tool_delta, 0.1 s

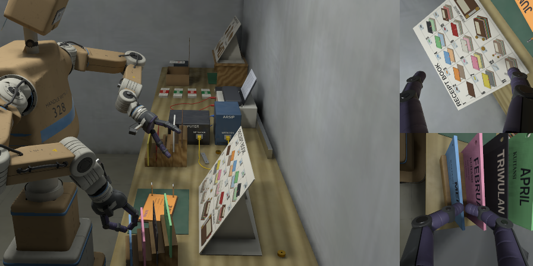R -182 712 1055, 36 88 31, 92 -39 3, 1, tips 0 -12 143, 0 5 142. L -82 625 1452, 75 49 -44, -26 84 48, 126, tips 0 75 146, 0 -74 146. Base. Camera 859, 1 37 93, 100 -2 0

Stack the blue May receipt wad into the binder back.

R501500500500500500513t500495503i500511504 L500500500500500500500t500500499i500501500 B500500500
